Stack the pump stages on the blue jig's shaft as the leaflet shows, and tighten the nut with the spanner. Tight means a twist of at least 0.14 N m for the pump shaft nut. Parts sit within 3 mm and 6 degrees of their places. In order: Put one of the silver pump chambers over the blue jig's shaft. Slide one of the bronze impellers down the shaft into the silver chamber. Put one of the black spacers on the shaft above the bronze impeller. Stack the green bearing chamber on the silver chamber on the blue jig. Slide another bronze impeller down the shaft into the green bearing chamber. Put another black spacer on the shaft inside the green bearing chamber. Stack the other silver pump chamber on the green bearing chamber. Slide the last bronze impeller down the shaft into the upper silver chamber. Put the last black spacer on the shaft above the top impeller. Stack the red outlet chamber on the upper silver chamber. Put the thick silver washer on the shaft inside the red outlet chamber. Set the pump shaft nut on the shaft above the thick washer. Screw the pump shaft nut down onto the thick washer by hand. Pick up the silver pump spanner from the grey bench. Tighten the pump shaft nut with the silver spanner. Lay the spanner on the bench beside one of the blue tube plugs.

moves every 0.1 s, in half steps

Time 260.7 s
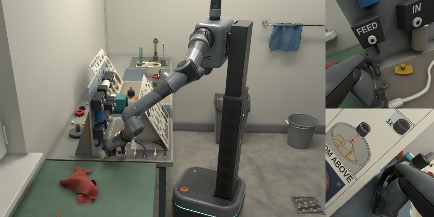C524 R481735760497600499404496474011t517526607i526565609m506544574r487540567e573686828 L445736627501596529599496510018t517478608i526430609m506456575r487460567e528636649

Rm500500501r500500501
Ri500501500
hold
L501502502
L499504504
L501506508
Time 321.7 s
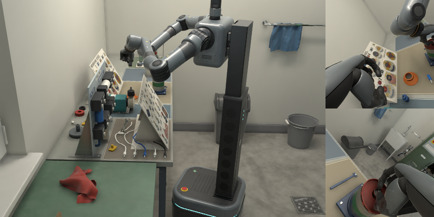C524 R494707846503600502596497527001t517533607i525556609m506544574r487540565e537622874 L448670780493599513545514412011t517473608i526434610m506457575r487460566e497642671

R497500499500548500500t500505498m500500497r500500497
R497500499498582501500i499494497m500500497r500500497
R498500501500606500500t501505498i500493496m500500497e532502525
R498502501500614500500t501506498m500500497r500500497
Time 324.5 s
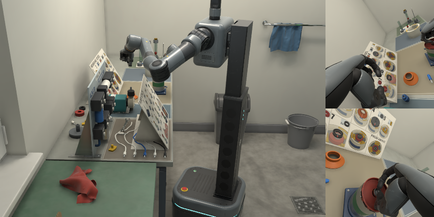C524 R494707847497600501424496564001t517534607i525557610m506545563r487542557e586645887 L448670780494599513545514412011t517473608i526434610m506457575r487460566e497642671

R502500499502518499500
hold
Rt501504498r500501499
R502500499500500500500t501505498i499492495
hold
L496498506503500501500
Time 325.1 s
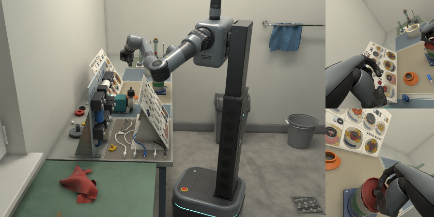C524 R494707847497600502427496568001t517534607i525557610m506545563r486543556e585648885 L448670780493599513545514412011t517473608i526434610m506457575r487460566e497643671

L488492515506500506500e493496505
L479486524508500512500e488490508
L469480534513502514500e483488512
L463476545517504519500e479488518
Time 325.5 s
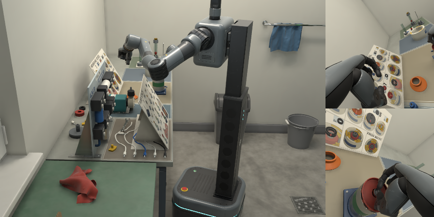C524 R494707847497600502427496568001t517534607i525557610m506545563r486543556e585648885 L443668785486597519543523413011t517473608i526434610m506457575r487460566e494641673

L457468553521504524500e476484521
L458460561522508528500e472478524
L462456566524514532500e469474528
L469452570525520536500e469470528
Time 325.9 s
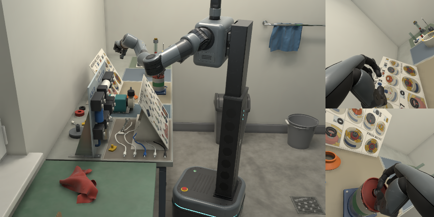C524 R494707847497600502427496568001t517534607i525557610m506545563r486543556e585648885 L434661797471590533534542415011t517473608i526434610m506457575r487460566e488636679

L480450570522528539500e469468532
L496452569518534540500e469462534
L512460564516542541500e471458533
L525474555509550539500e472454535
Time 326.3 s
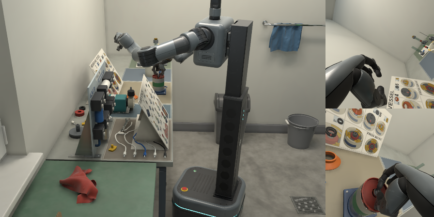C524 R494707847497600502427496568001t517534607i525557610m506545563r486543556e585648885 L430649815457571556494560420011t517473608i526434610m506457575r487460566e481627686

L538490542500554536500e476452534
L545506527490556533500e481446530
L546522505483558531500e483442529
L541536484473558526500e485440529
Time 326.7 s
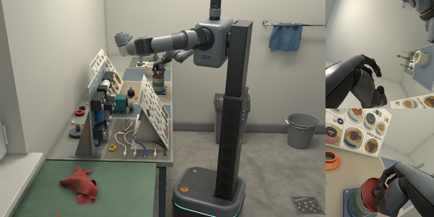C524 R494707847497600502427496568001t517534607i525557610m506545563r486543556e585648885 L438649821464564568453551428011t517473608i526434610m506457575r487460566e476616692

L533544461465554521500e490444527
L522548442459550516500
L509546427456544513500
L497540418453536512500
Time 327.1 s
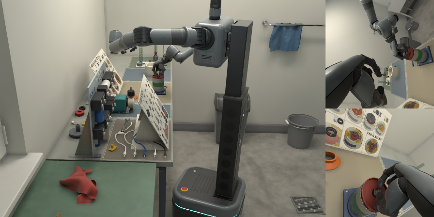C524 R494707847497600502427496568001t517534607i525557610m506545563r486543556e585648885 L445660809481579559419521445011t517473608i526434610m506457575r487460566e475605697

L491530414454528508500
L488520417458522506500
L485512427463516504500e503460516
L485506439469510502500e503468514
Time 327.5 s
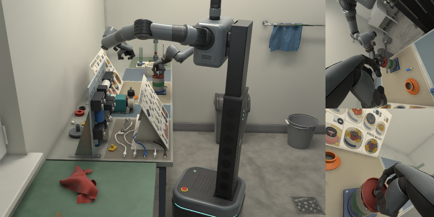C524 R494707847497600502427496568001t517534607i525557610m506545563r486543556e585648885 L442666791485592536410502457011t517473608i526434610m506457575r487460566e476596700

L489502457477506502500
L495500474487504500500
hold
L501500497498500501500
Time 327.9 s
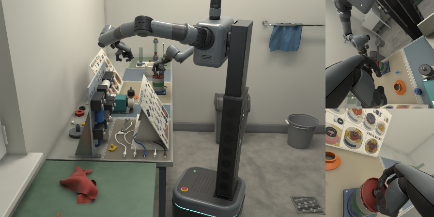C524 R494707847497600502427496568001t517534607i525557610m506545563r486543556e585648885 L441666784485595526408497460011t517473608i526434610m506457575r487460566e476594701

hold
hold
R502498499t501503499i500494497 L507500489500508500500t500503500i500498500
Rt500501500i500498499 L511504477499520498500t500508500i501492499
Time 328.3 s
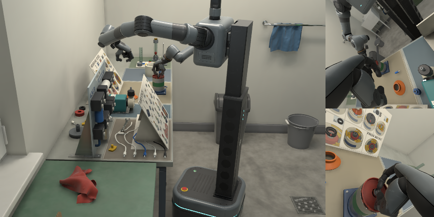C524 R494707847497600502427496568001t517534607i525557610m506545563r486543556e585648885 L441666783486595526407496463012t517473608i526434610m506457575r487460566e476594701

Rt500499500i500501500 L517506462499536496500t500511500i501490499
R502496499t500498500i500502500 L518508454498548494500t500508500
R503486503t500497500i500502500 L516508454498554494500
R504476511t500497500i500503500 L516508461496554495500
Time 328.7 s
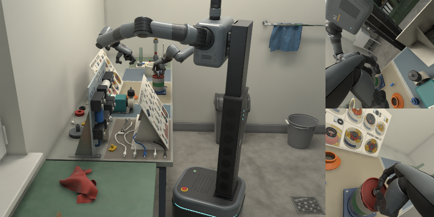C524 R494706847497600502427496568003t517532608i525558610m506545563r486543556e585647886 L445668774498596528400499495027t517483608i527424609m506457575r487460566e475596701

R509468533500498500500t500497500i500505500m500499503r500499503 L515506465494554496500
R517464555500494500500t500499500i500504499m500500506r500498506 L514506466494554496500
R528462581499488498500m500500506r500498507e563402529 L514506468494554496500e497494527
R537464601499482498500m500500506r500498506e576370523 L514506468495554498500e498490524
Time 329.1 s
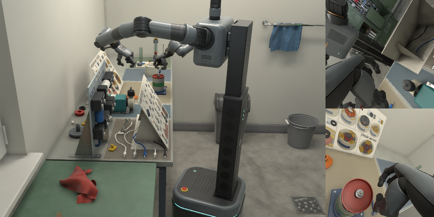C524 R498699858497600502423497564007t517530608i525563609m506545568r487541561e594634890 L449669766512597523406503535027t517484608i527424609m506457575r487460566e474596706

R538462610497476499500m500500505r500499505 L513504470495554498500e499490522
R539462611497474499500m500499505 L513506470493554498500
R539462611499476498500 L513506470493554498500
R538464610499476496500m500499502r500500501 L510508469494554500500
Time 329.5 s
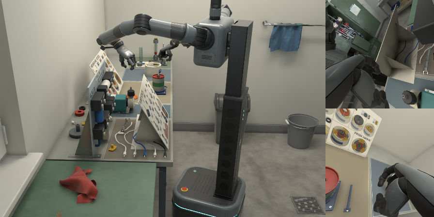C524 R506691883499600501413498549007t517530608i525563609m506544574r487540566e608603889 L452671759521597513428507569027t517484608i527424609m506457575r487460566e474594710

R535466600499480498500 L508506468494554500500
R528468588500484500500 L509504465494554500500
R522478562500490500500 L509506465494552500500
R513488538500496500500 L507506464494552502500
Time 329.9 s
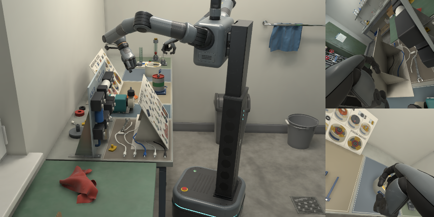C524 R513684901500600500407500538007t517530608i525563609m506544575r487540567e611589884 L454672751524597500462510592027t517484608i527424609m506457575r487460566e475590709

R506496517 L503506461492554503500e510472492
L500504458492554503500
L496508451495552504500
L494514445495548504500
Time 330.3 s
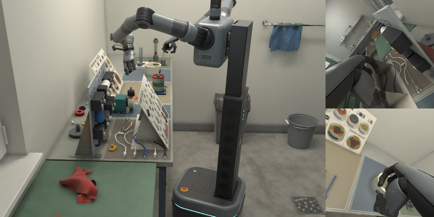C524 R513684904500600500407500538007t517530608i525563609m506544575r487540567e611588883 L454673743520597488497513599027t517484608i527424609m506457575r487460566e478585706

R499498498 L494526447496532501500
L496538451498514501500
L495540466
L498530482
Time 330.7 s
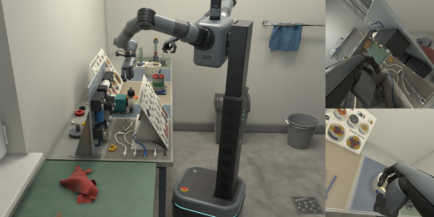C524 R513683903500600500407500538007t517530608i525563609m506544575r487540567e611588883 L453679732516597483517515597027t517484608i527424609m506457575r487460566e479586700

L500516494500500500500
hold
hold
hold
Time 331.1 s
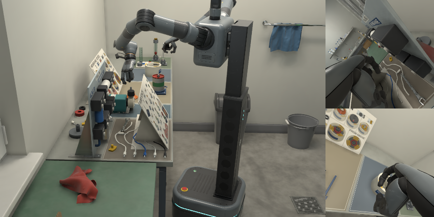C524 R513684904500600500407500538007t517530608i525563609m506544575r487540567e611588883 L453682730516597483517515597027t517484608i527424609m506457575r487460566e478586700

L499512498
L499528498498502501500
L501546497
L503558497499502498500
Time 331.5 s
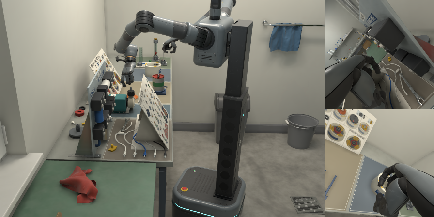C524 R513684903500600500407500538007t517530608i525563609m506544575r487540567e611588883 L453688730516597482518516597027t517484608i527424609m506457575r487460566e477589702

L502564495
L502564495499504498500e487530524
L502562493
L502562493500504500500
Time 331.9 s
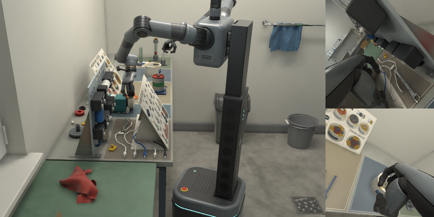C524 R513683903500600500407500538007t517530608i525563609m506544575r487540567e611588883 L454702729517597481520516597027t517484608i527424609m506457575r487460566e474597706

L501560491500504500500
L501558489500504500500
L498556488501504502500
L497554486503506501500
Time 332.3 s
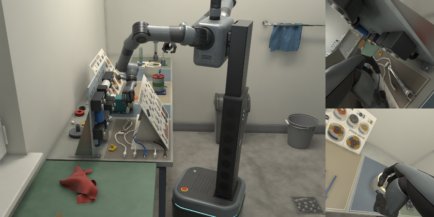C524 R513684903500600500407500538007t517530608i525563609m506544575r487540567e611588883 L454714727517597480523516596027t517484608i527424609m506457575r487460566e472605709

L497550484503506503500
L494546483502506506500
L492540484502508506500
L492534482504510505500e500524483
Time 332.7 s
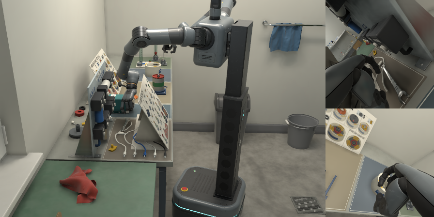C524 R513684903500600500407500538007t517530608i525563609m506544575r487540567e611588883 L452726723513597481527515595027t517484608i527424609m506457575r487460566e472611710

L491530480505510507500e505524477
L490526478505510509500e503514484
L489522481505510509500
L489520481504510505500
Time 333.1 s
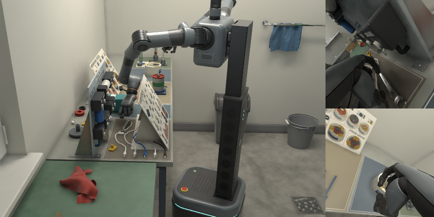C524 R513683903500600500407500538007t517530608i525563609m506544575r487540567e611588883 L450732719506598484534514593027t517484608i527424609m506457575r487460566e473614706

L490516484503510503500
L493514486501508504500
L497508491
L499502498500502500500
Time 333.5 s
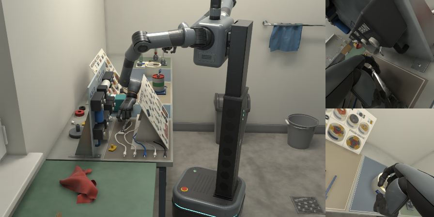C524 R513684903500600500407500538007t517530608i525563609m506544575r487540567e611588883 L448735716503599485539513591027t517484608i527424609m506457575r487460566e473615705

hold
hold
L500500500
L501502497499504498500
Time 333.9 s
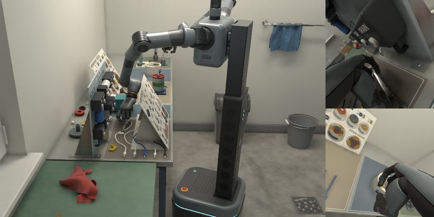C524 R513684903500600500407500538007t517530608i525563609m506544575r487540567e611588883 L448735716503599484540513591027t517484608i527424609m506457575r487460566e473615705

L502506495499508496500e502504489
L502506493500510494500
L502506493500512494500e504508486
L502506493498512494500
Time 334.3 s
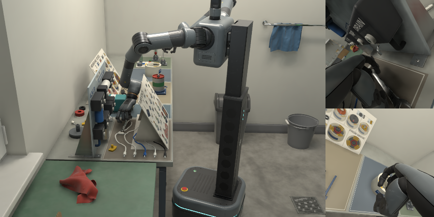C524 R513683903500600500407500538007t517530608i525563609m506544575r487540567e611588883 L449736714507598483548512587027t517484608i527424609m506457575r487460566e473616703

L504508492498512494500
L502508493500512494500
L502508495500510494500
L503510497498508494500
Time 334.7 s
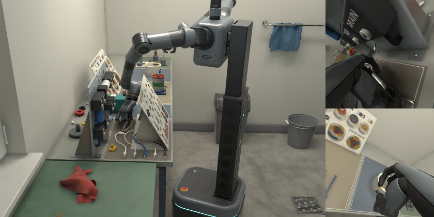C524 R513684903500600500407500538007t517530608i525563609m506544575r487540567e611588883 L449738713510598482555510583027t517484608i527424609m506457575r487460566e474616702

L501510497499506496500
L499510498
L499512498
L500512500
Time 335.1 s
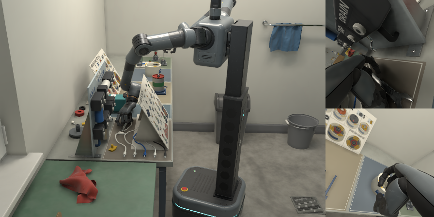C524 R513684903500600500407500538007t517530608i525563609m506544575r487540567e611588883 L450740713511598482557509582027t517483607i527424609m506457575r487460566e474618702

L500500500
hold
hold
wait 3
Lt500499500
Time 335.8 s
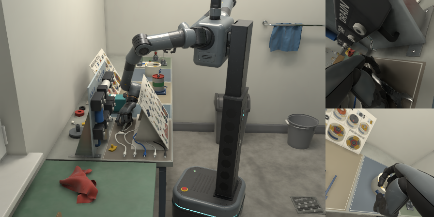C524 R513684903500600500407500538007t517530608i525563609m506544575r487540567e611588883 L450740713510598482557509582027t517484608i527424609m506457575r487460566e474618702

Lt500495500i499505500
hold
Lt500495500
Li499505500
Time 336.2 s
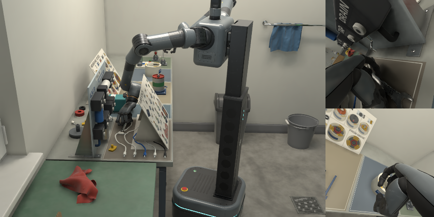C524 R513684903500600500407500538007t517530608i525563609m506544575r487540567e611588883 L450740713510598482557509582020t517479608i526428609m506457575r487460566e474618702

hold
Lt500498500i499505500
Lt500498500i499505500
Lt500497500
